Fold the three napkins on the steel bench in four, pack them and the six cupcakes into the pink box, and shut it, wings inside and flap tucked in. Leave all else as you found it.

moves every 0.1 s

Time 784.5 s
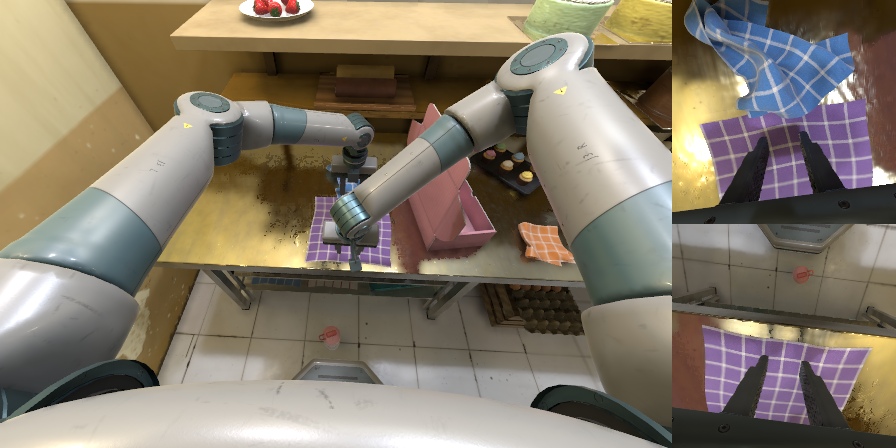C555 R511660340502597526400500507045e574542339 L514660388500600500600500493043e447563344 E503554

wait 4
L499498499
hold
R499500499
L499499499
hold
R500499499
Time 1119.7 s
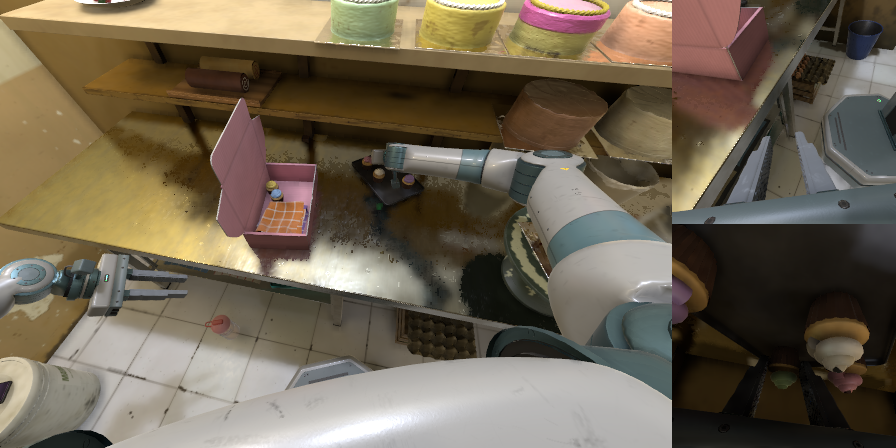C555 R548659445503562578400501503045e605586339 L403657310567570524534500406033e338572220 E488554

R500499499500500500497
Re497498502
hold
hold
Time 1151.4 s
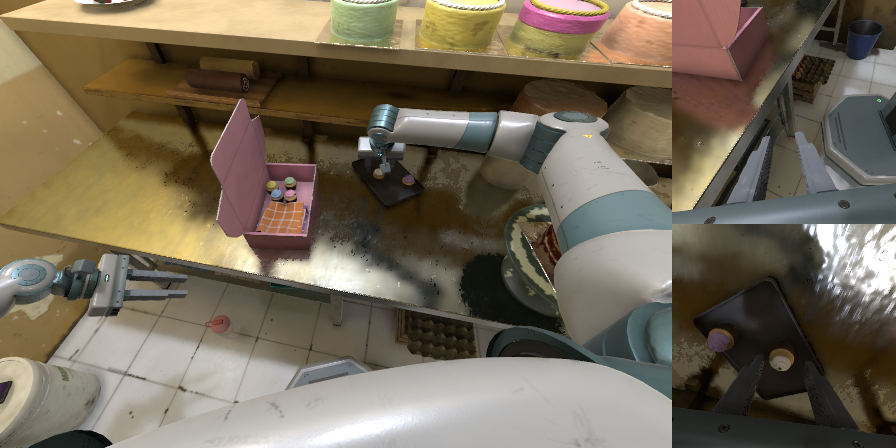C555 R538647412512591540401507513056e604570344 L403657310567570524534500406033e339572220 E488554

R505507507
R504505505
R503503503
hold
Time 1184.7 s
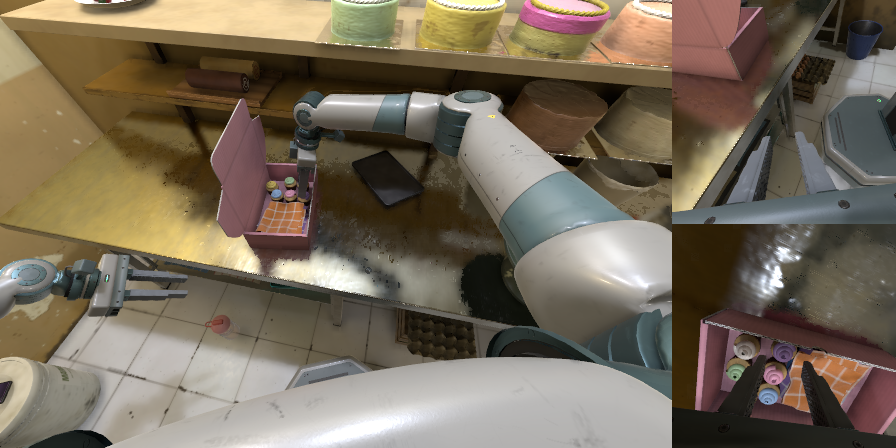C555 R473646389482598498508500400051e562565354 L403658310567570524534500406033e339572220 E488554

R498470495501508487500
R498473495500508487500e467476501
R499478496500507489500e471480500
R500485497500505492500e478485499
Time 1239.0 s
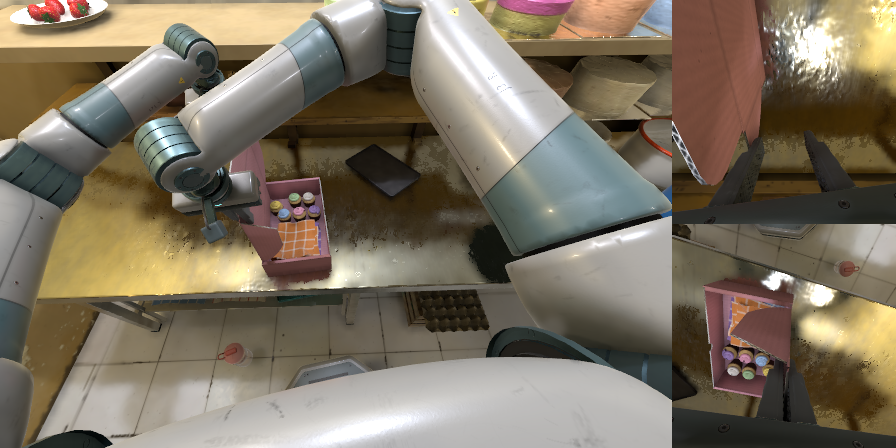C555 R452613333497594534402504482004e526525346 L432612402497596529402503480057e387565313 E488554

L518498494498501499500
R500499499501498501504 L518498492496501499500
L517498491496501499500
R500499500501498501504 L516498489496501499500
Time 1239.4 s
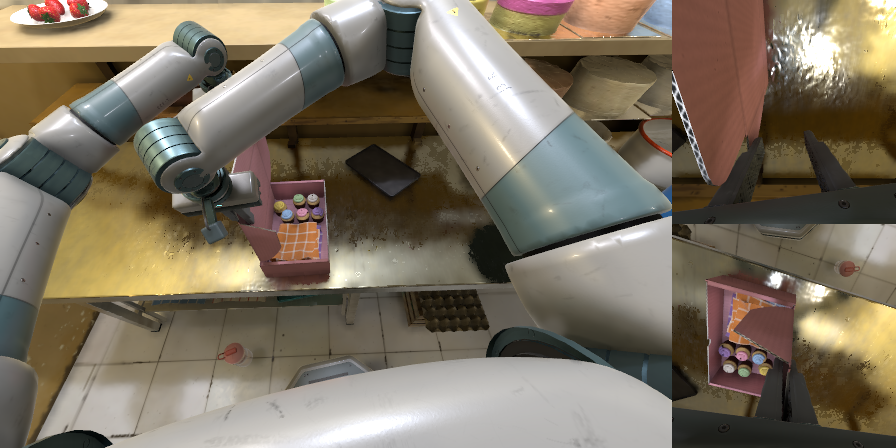C555 R452613333497594534402504482006e526524346 L437612400498597526402503480057e390564315 E488554

L514498488497501499500
R500499500501498500504 L513498487496500499500
L511499488
R500499500500498500504 L510499491497501500500
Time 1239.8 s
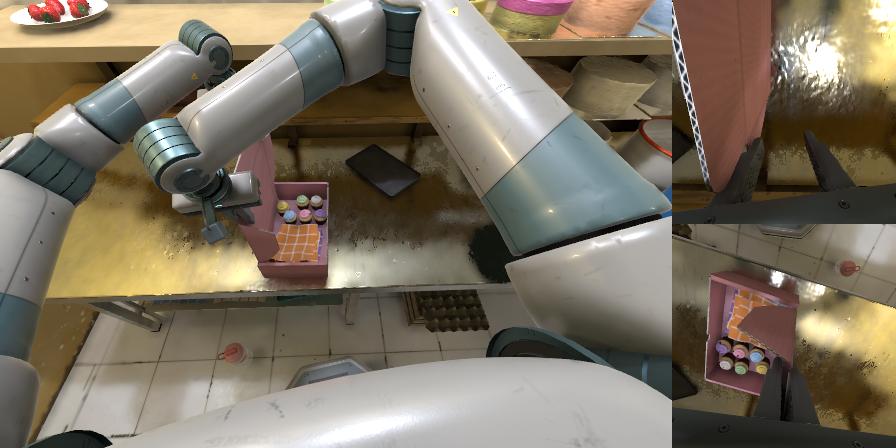C555 R452613333498594534402504482007e526524346 L441612397499597522402504480057e392564315 E488554

L507499493
L505499495499501500500
R500499500500499501504
hold
hold
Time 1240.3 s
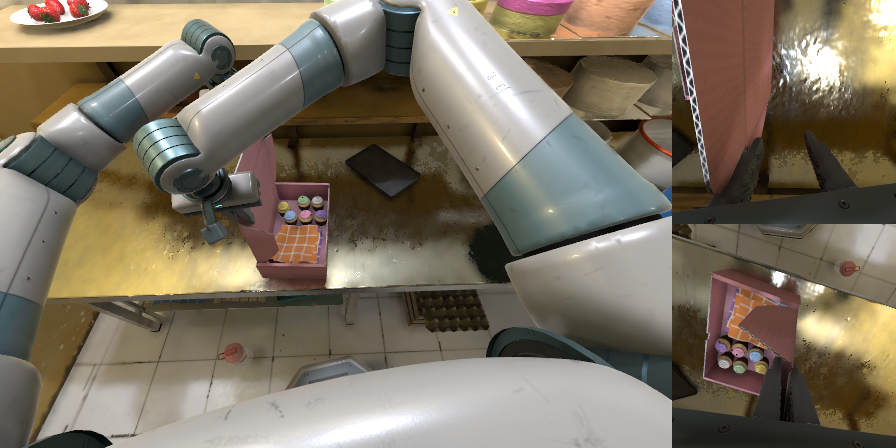C555 R452613333497594534402504482008e526524346 L442612396499598521402503479057e392564316 E488554

hold
R500499500500498501490 L497499499501501500500
L492499500502501500500
L486499502
L482499504503501500500
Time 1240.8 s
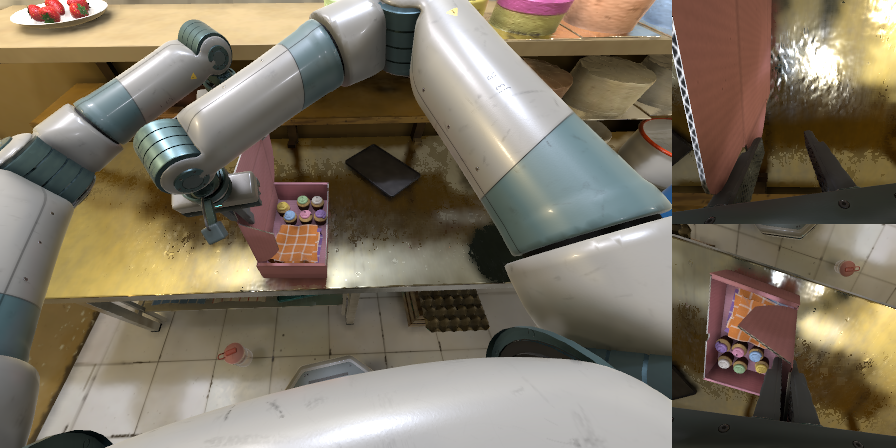C555 R452613333497594534402504481008e526525346 L440612396499598522402503480057e391564315 E488554

L480499505504500501500e491505494
L479500506504500501500
L480500506504500501500
R501499498 L482500506504500501500
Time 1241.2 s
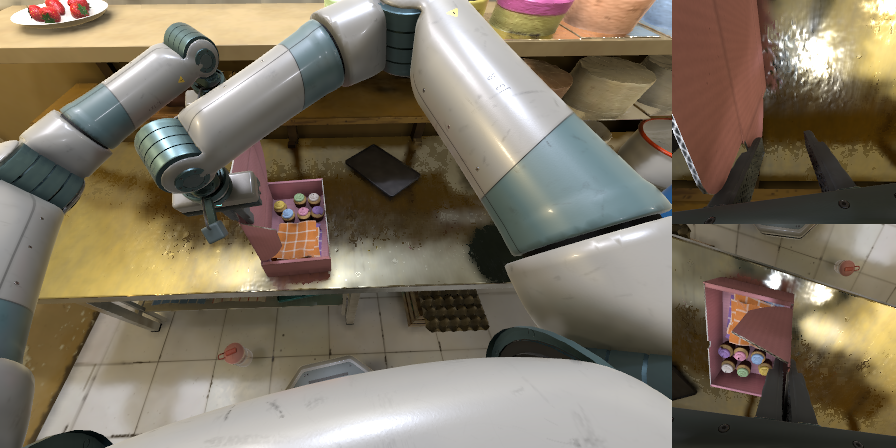C555 R452613333497594534402504482004e526525346 L433612399498597526402503480057e387565313 E488554

R501499497 L485499505504500501500
R501499496 L487499505504500501500
R501499496 L489499505504500501500
R502499495 L490499504504500501500
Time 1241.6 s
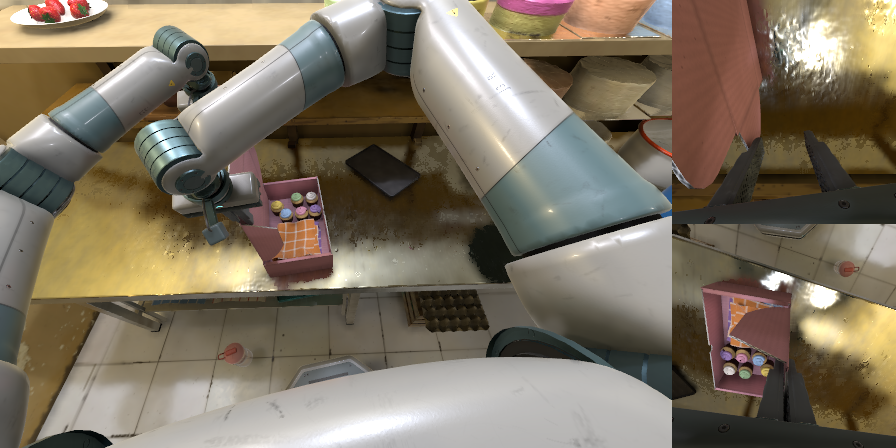C555 R452613332497594534402504481003e526525346 L427612401497595530402503481057e384566310 E488554

R502499495 L490499504504500501500
R502499495 L491498504504500501500
R502499495 L492499504504500501500
R502499495 L494499504504500501500
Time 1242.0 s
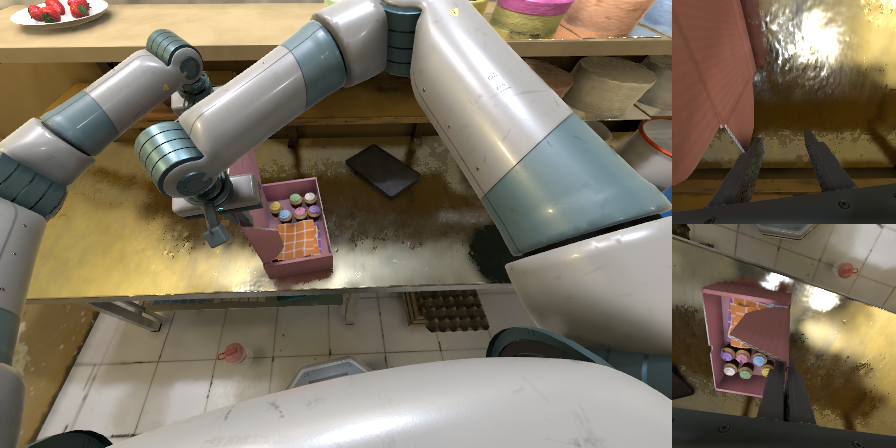C555 R452613331496594534402503480003e526525346 L424612402496594534402503481057e382566309 E488554

L495499503
R502499497 L496498502503499500500
hold
hold
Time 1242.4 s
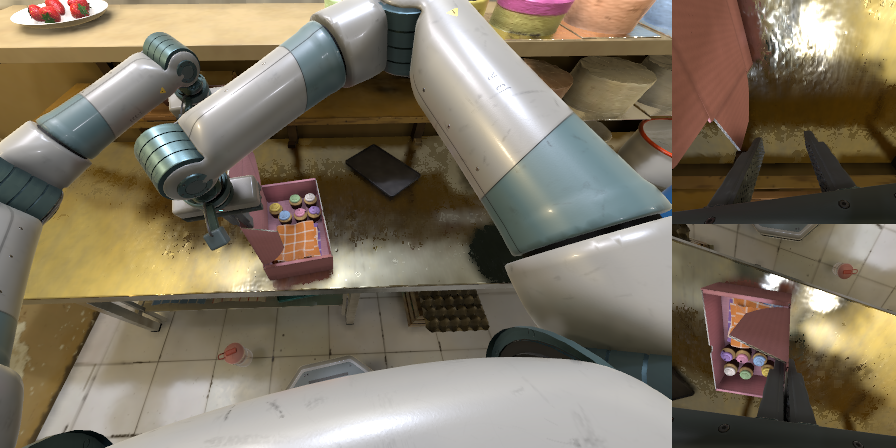C555 R452613330496594534402503480003e526525346 L422612403496593537402504480057e380567308 E488554

L501499499
hold
hold
L505499500
L509498501
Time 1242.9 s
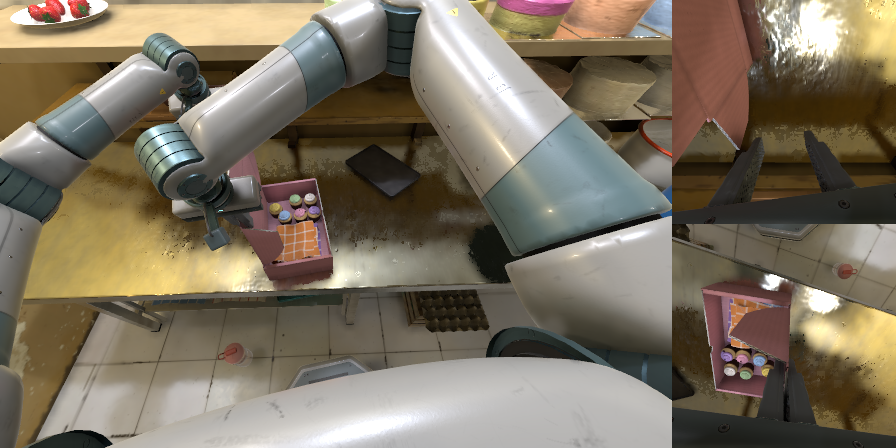C555 R452613330496594534402503480003e526525346 L422613404496593538402504480057e380567308 E488554

L513498502
L515498502
L514498501
L514498500
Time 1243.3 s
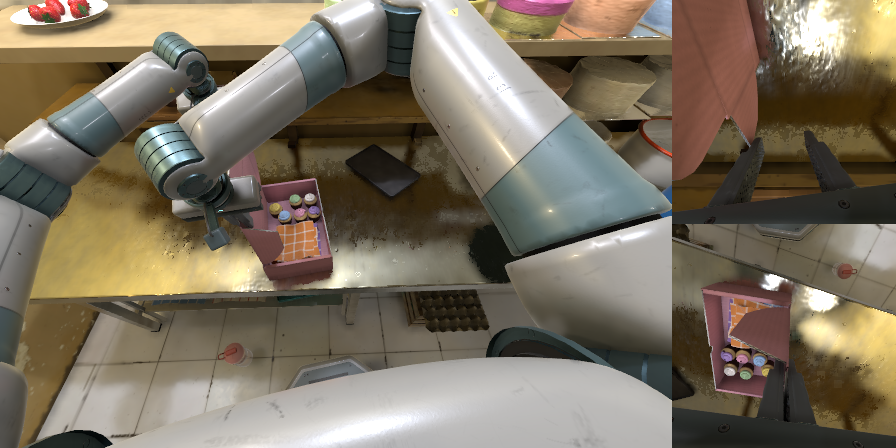C555 R452613330496594534402503480003e526525346 L427612405496593538402504480057e383567310 E488554

L513498499499500500500
L513498498
L512498497
L511498497499501500500
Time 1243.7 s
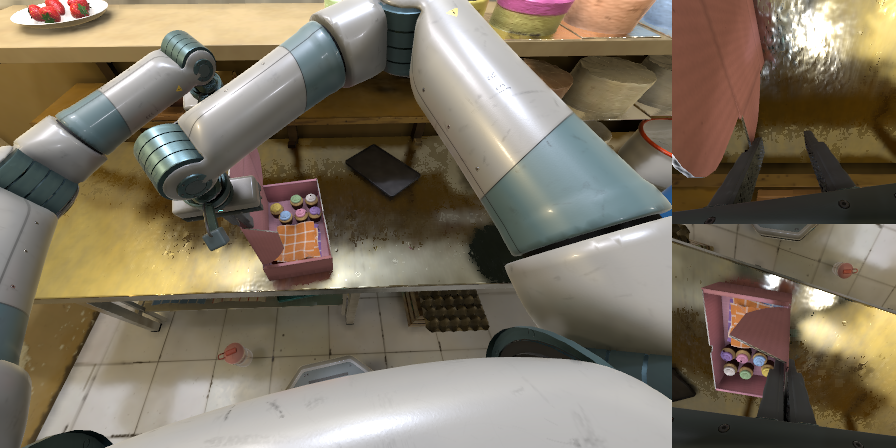C555 R452613330496594534402503481003e526525346 L430612404496593537402504480057e385566311 E488554

L510498497
L508498498
hold
hold
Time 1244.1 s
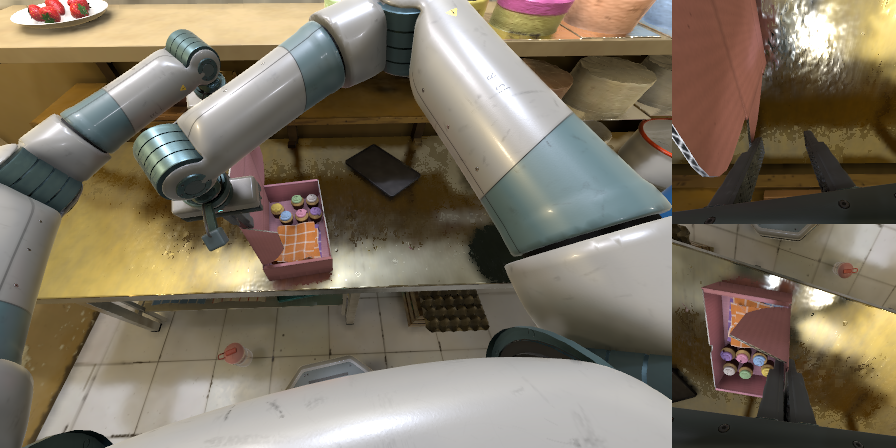C555 R452613330497594534402503481003e526525346 L432612404496593536402503480057e386566312 E488554

hold
L504499497
L506499497499500500500
L508499496
L508499496
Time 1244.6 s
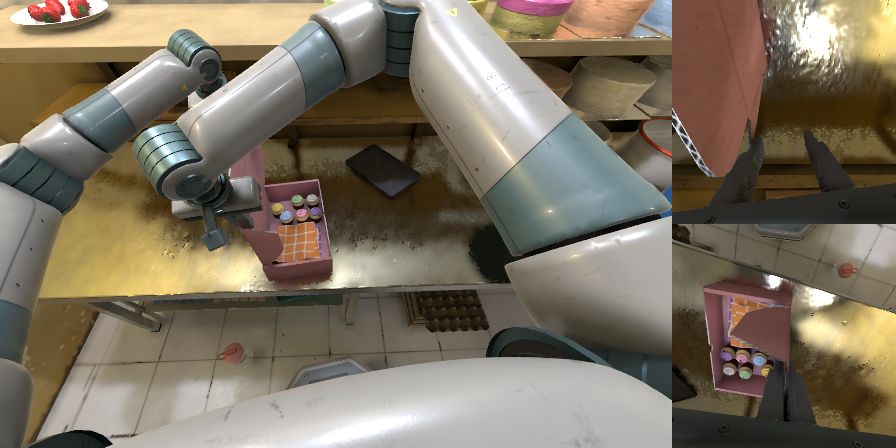C555 R452613330497594534402503482003e526525346 L433612404496593536402503480057e387566312 E488554

L508499496499501500500
L507499496
R500499499
L504499497
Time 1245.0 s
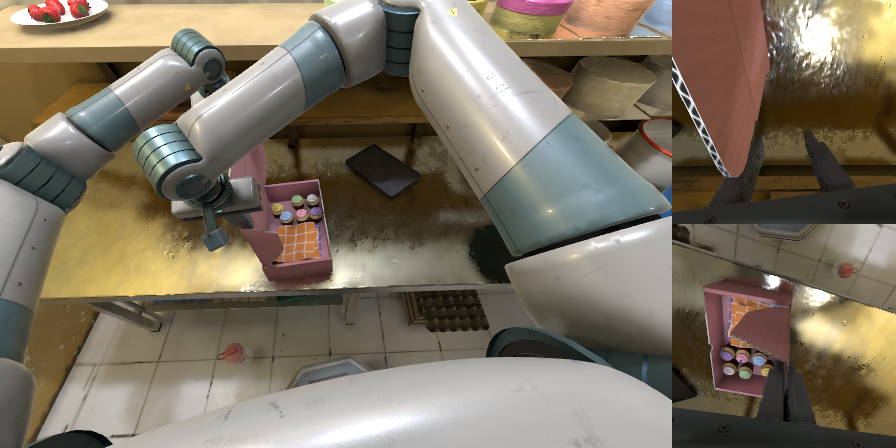C555 R452613330497594534402503481003e526525346 L435612403496594535402503480057e388566313 E488554

hold
hold
L504499497499500499500
L505499495498500499500
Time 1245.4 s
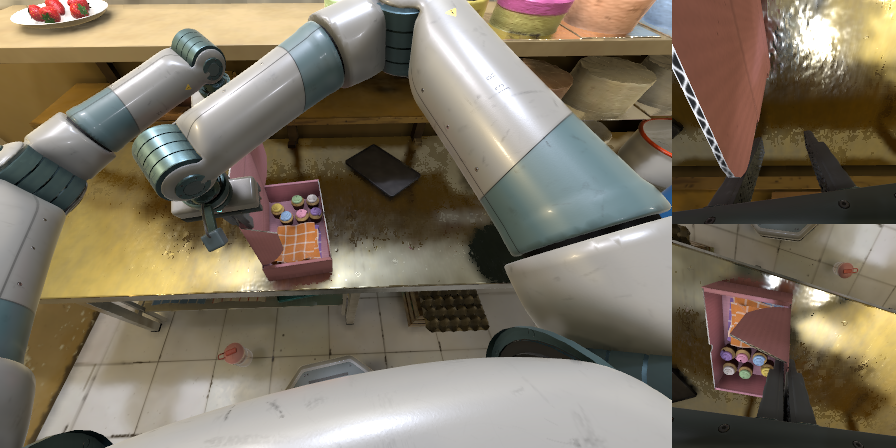C555 R452613330497594534402503482003e525525346 L435612403496594535402503480057e388566313 E488554

L507498494497501499500
L508498494497501500500
L508498494
L507499495498501500500
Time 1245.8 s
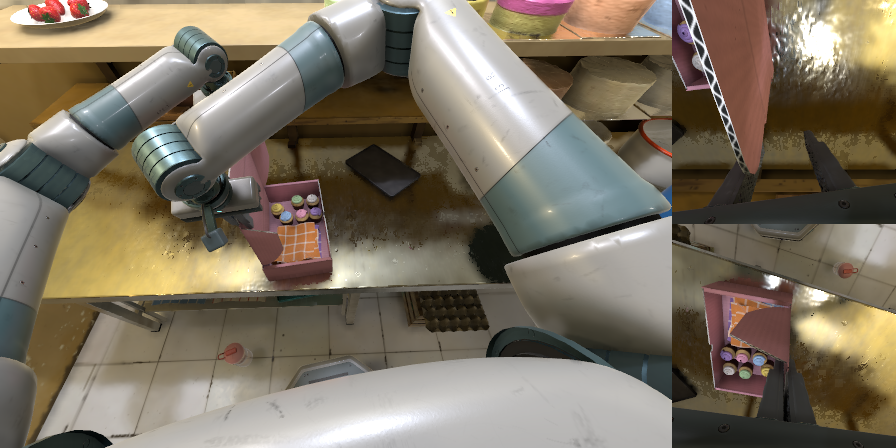C555 R452613330497594534402503481003e525525346 L437612402496595532402503480057e389565314 E488554

L505499496
hold
hold
hold
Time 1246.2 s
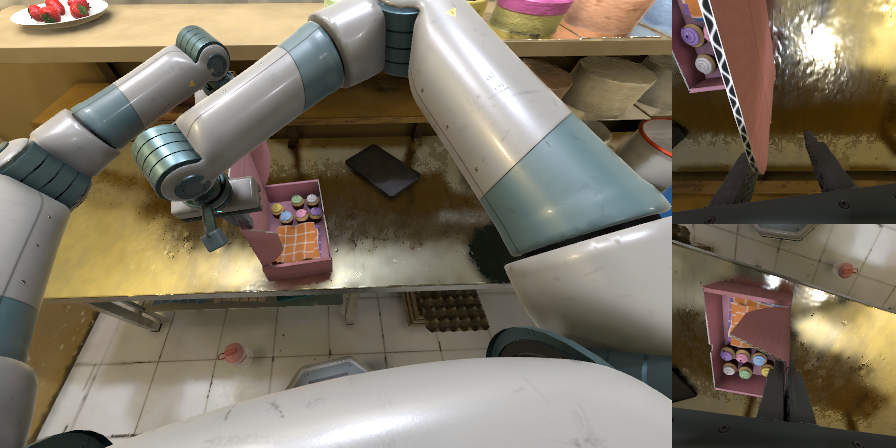C555 R452613330497594534402503481003e525525346 L437612402497595531402503480057e390565314 E488554

L503499496
L505499494499500500500
L506499492498500499500
L507499491497500499500
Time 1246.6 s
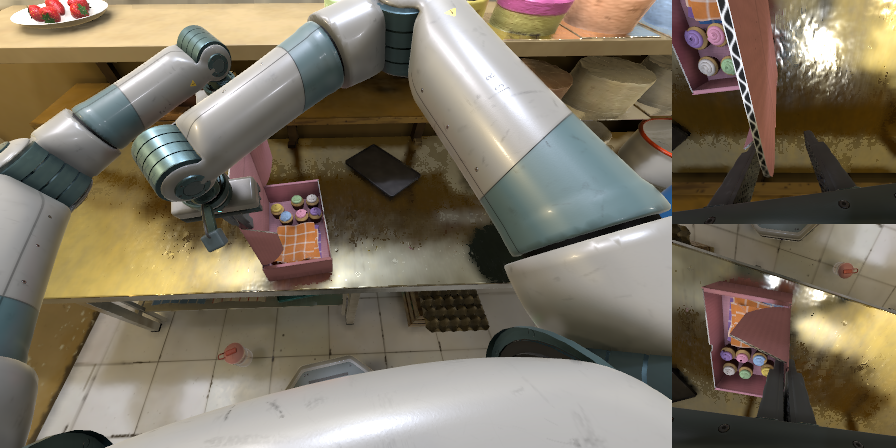C555 R452613330497594534402503481003e525525346 L439612400497595530402503480057e390565314 E488554

L507499492
L506499493498501500500
L505499495
hold
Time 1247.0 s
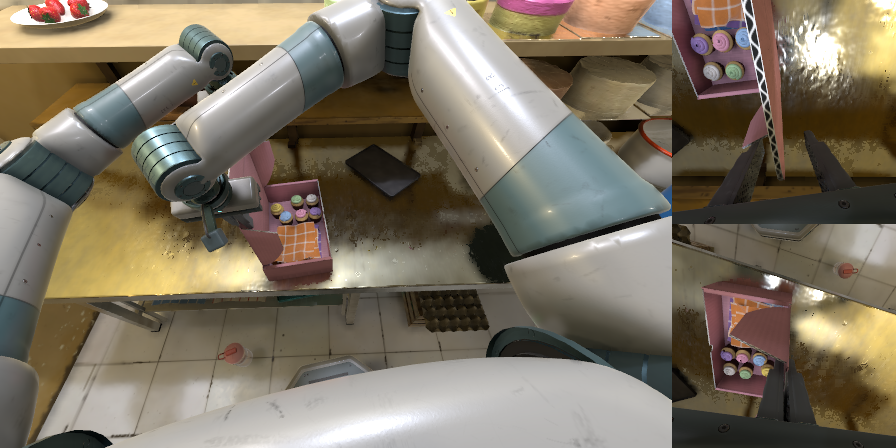C555 R452613330497594534402503481003e525525346 L440612399497596528402503480057e390565315 E488554

hold
hold
L503499495499501500500
R501499500 L505499493498501499500
